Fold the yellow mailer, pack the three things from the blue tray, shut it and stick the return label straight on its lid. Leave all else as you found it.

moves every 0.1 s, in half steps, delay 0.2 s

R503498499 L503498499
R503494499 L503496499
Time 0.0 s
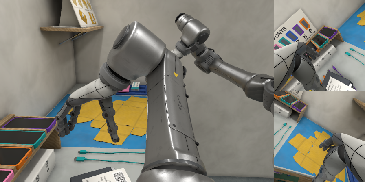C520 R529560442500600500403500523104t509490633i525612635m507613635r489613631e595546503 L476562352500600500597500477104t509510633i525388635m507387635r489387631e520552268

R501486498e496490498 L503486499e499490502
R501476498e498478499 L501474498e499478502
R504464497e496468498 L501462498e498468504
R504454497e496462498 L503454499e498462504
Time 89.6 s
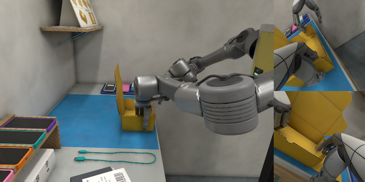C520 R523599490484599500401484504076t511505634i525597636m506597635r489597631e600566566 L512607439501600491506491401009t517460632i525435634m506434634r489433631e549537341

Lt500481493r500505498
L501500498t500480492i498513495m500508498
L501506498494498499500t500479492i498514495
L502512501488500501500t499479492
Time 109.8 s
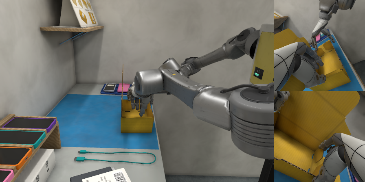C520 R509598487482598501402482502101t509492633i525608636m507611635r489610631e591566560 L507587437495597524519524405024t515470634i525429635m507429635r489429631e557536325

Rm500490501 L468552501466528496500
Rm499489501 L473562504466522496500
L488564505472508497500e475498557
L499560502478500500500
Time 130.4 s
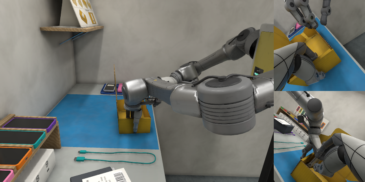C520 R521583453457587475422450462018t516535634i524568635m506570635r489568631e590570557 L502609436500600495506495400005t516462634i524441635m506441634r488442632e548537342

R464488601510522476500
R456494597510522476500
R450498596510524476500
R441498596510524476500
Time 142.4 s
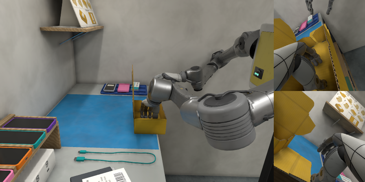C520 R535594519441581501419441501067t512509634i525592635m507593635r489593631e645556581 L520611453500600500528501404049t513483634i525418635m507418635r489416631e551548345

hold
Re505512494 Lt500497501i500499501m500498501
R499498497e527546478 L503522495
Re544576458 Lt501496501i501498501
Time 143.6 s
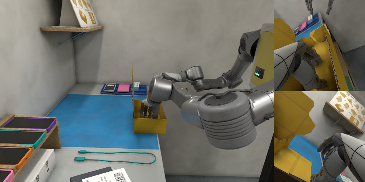C520 R535594518442581500419442500067t512509634i525592635m507593635r489593631e661588557 L520610453500600500528500404049t513482634i525418635m507417635r489416631e551548345

R500500500e502560400 Li500498500
Re495556396
Re488550392 Lt501496500
Re484538409 Lt500495500i500501500m501500500
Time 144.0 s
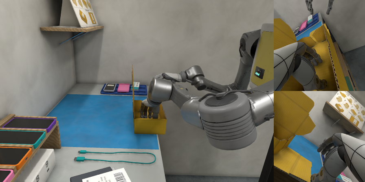C520 R535594518441581500419441501067t512509634i525592635m507593635r489593631e663602537 L520611453500600500528501404050t513482634i525417635m506416635r489416631e551548345

Lt501491499i500504500m500502500
Lt501490499i499505500
Lt501490499m500502500
Lt501490499
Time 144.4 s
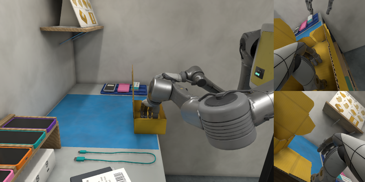C520 R535594518441581500419441500067t512509634i525592635m507593635r489593631e661609520 L520611453500600500528500404049t513482634i525417635m506416635r489416631e551548345

L502522496t501491500
R488524501500498500500 Lt501492500i500504500
R472558501500496500500 Lt500492500i500503500
R472580501 Lt500493500
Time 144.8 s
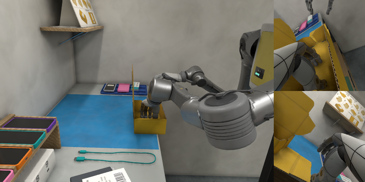C520 R535594518441581501419441500067t512509634i525592635m507593635r489593631e661609520 L520611453500600500528500404049t513482634i525417635m506418635r489416631e551548345

R484586501 Lt500494500
R482562500 L502522496500500500500t500495500i500502500
R471524499 Lm500499500
R470492500496500503500 Li500501500
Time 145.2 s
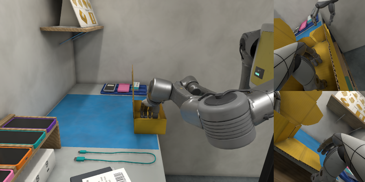C520 R530611519441581499419441499067t512509634i525592635m507593635r489593631e662610517 L520611453500600500528500404049t513483634i525418635m506418635r489416631e551548345

R483470502492500507500
R492452507482500513500
R493438510468502519500 Li500502500
R495426509450504522500 Lt500494499
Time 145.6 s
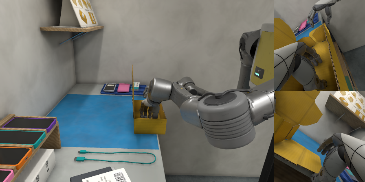C520 R525608519438579496421438502067t512509634i525592635m507593635r489593631e658611517 L520611453500600500528500404049t513483634i525418635m506418635r489416631e551548345

R497418505437506521500t500502500
R500418491426508516500e485512463 L503522495t501493499
R501428471420508510500t500503501e485510463 Lt501491499i500503500m500501500
R499446454430504504500e488508462 Lt501490499
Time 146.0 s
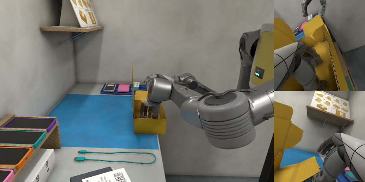C520 R524591519427561470432434531068t512508633i525592635m507593635r489593631e657611516 L520611453500600500528500404049t513483634i525418635m506418635r489416631e551548345

R496462442447502502500e483510451 Lt501490500i499504500
R494482438480498499500t500502500 Lt501490500
R491500444514492494500 Lt501491500
R492512451543482495500 Lt500493499i500504500
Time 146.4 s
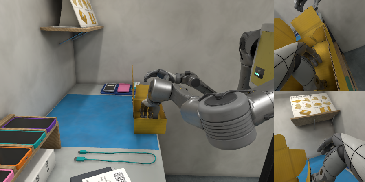C520 R523580508424540448435453559066t512510634i525592635m507593635r489593631e654613507 L520611453500600500528500404049t513483634i525417635m506418635r489416631e551548345

R494518459563470501500 Lt500494500i500503500
R495516466569458506500t500499500 Lt500495500m500499501
R495512470563448508500t500498500
R495510470558440510500 Li500502500
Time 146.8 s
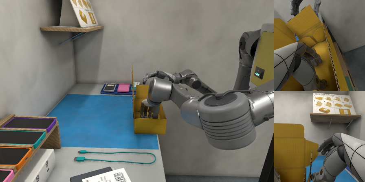C520 R522583498433558454427438528064t512512634i525592635m507593635r489593631e651612516 L520611453500600500528500404048t513482634i525417635m506419635r489416631e551548345

R493512469555436506500 Lt500495500
R489518469550434499500t500499500e395322680 Lt500496500i500501500
R486522470543432491500i500495501e364288648
R485522477536438487500i500492501e358282604
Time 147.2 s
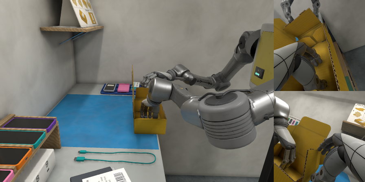C520 R521586491448574457432434467068t512510634i525597635m507593635r489593631e641590558 L520611453500600500528500404048t513483634i525418635m506419635r489416631e551548345

R488518489530448486500i500492501e374308556
R489516494524456488500i499492500e399368517
R492516489525452486500e413446486
R494520477533440484500e402500458
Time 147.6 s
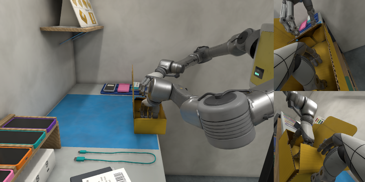C520 R519591487472588461451452427066t512510634i525592636m507593635r489593631e613550580 L520611453500600500528500404048t513483634i525418635m506419635r489416631e551548345

R496518473532440485500e404510450
R498508483518466491500i501500500e441500470
Ri501501500e479498489
R503498499503498499500i501502500
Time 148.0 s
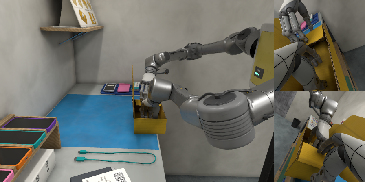C520 R518596483493596473480472406064t512510634i524588636m507593635r489593631e595545574 L520611453500600500528500404048t513483634i525418635m506419635r489416631e551548345

Ri501502500
hold
Ri500502500
Ri500499500m500499501r500499500
R499502497501492498500t501503500i500495500m500496501r500495500
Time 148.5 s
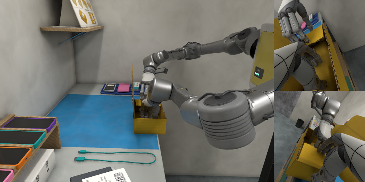C520 R519596483495597474482474405066t512510634i525591635m507592635r489593631e592544573 L520611453500600500528500404048t513483634i525418635m506419635r489416631e551548345

R499506497503484499500t501507500i500491500m500492501r500492500
R499510497507486499500t502510500i500490500m500490500r500490500
R499512497514494498500t502511500i500489500m500488500r500490500
R499514497517500498500t501506500i500495500m500488499r500489500
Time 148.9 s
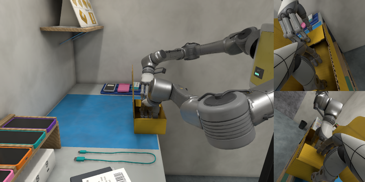C520 R519597483497597475488475404055t513514634i525584636m506588636r489586631e591545571 L520611453500600500528500404048t513483634i525418635m506419635r489416631e551548345

R501516498514500498500t499496500i500495500m500494500r500495500
R500518500514500498500t500502499m500499499r500495500
R499518502514500498500t500507499i499496499m500500499
R501518503512500499500t501508499
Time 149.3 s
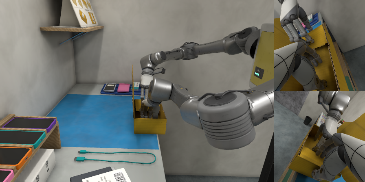C520 R519600483498599486489486402043t513518634i525576636m506578636r489576631e587544569 L520611453500600500528500404048t513483634i525418635m506419635r489416631e551548345

R500518504510500498500t500505500r500499500
R500516504508500497500t500505500i500497500m500497500r500499500
R498514504507500499500t500504500
R499508502t500504499i500496500m500496500
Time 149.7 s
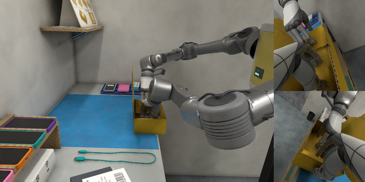C520 R519604485499600494489494401034t514526634i524573635m506578635r489574631e585544568 L520611453500600500528500404048t513483634i525418635m506419635r489416631e551548345

Rt500504499i500496500m500497500
Ri500496500m500497500r500499500
Rt500505499i500496499m500497500
Rt500506499i500495499m500497500r500499500
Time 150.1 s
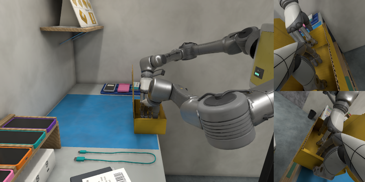C520 R519605485499600496489496401027t515529633i525570635m506574635r489573631e585544568 L520611453500600500528500404048t513483634i525418635m506419635r489416631e551548345

Rt500508499i499494499r500499500
R501502503t500509498i499494499m500497499r500499500
R502502505t500510498i499493498m500496499r500498500
R500500504503500499500t500511498i499492498m500496499
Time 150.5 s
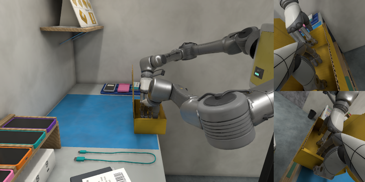C520 R519605485499600496489496401023t515531633i525567635m506571635r489572631e585544568 L520611453500600500528500404048t513483634i525418635m506419635r489416631e551548345

R500500504504500500500t500510498i499491498m500496499r500498500
R500502504504500500500t500511497i499490497m500495499r500498499
R499502506504500500500t500512496i499488496m500493498r500497499
R501502507505502498500t500513496i499487496
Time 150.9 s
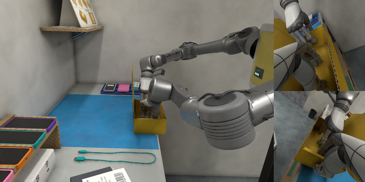C520 R519605486499600498490498401018t516534633i524567636m506570635r489571631e585543568 L520611453500600500528500404048t513483634i525417635m506419635r489416631e551548345

R500502509505502498500t500514496i498486496 Lt500496500m500499500
R499502511507500499500t500515495i498485495m499492497 Lt500496500
Rt500516495 Lt500496500
Rt500517494i498484494 Lt500496500i499504500m500501500
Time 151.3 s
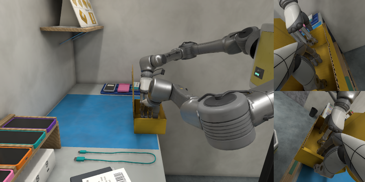C520 R519605487500600501489501401017t516535633i525567636m507570635r489571631e584543568 L520611453500600500528500404048t513481634i525416635m506417635r489416631e551548345

R499504506t500518494i498483494m500491497r500497499 Lt500496500
Rt500519493 Lt500496500
Rt500520493i498483494r500497499 Lt500496500
Rt500521492i498482493m500490497
Rt500522492i497481493 Lt500497500
Rt500523492
Rt500523492
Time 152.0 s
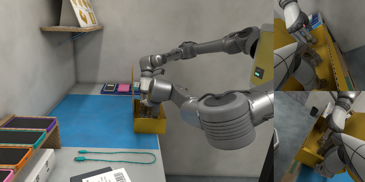C520 R519605487500600502490502401017t516535633i525567635m507569635r489571631e584543568 L520611453500600500527500404048t514480634i525415635m506418635r489416631e551548345

Rt500523491 Lt500498500
R503504508497498501500t500522491m499490496 Li500504500
R504502509491496500500t500522491
R503500511488496501500t499522491
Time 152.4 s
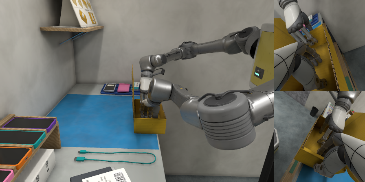C520 R519605487500600502490502401017t516535633i524567635m507569635r489570631e584543568 L520611453500600500527501404048t514480634i525415635m506418635r489416631e551548345

R504498509488500501500t499521492i498480492r500497499 Li499504500
R503496508488502501500t499521492
R502494505488500501500t499520492 Lt500497500
R500494504490500502500t498520493i498481493m500491497r500498500 Lt500497500
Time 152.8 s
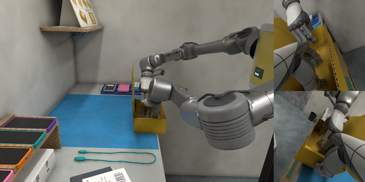C520 R519605488499600492492492401014t516537632i524566635m506568635r489569631e587544569 L520611454500600501527501404048t513481633i526416635m506418635r489416631e551548345

R500492500493500501500t498519493
Rt498519493r500499500
Rt498520492i499485494m500495498r500498500
Rt498521492i499485494
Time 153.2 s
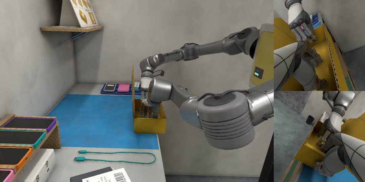C520 R519605489499599486492486401005t517540632i523560634m507562633r489567630e589545570 L520611454500600501527501404048t513481633i526416635m506418635r489416631e551548345

Rt497521492m499494499
R501494498t497522491m499494498r500498500
Rt497522491i498484494m499493498
Rt497523491m500493497
Rt497523491r500498500
R499494497t497524490i496484493m500492497
Rt497525490
R499494497t497525490r500498499
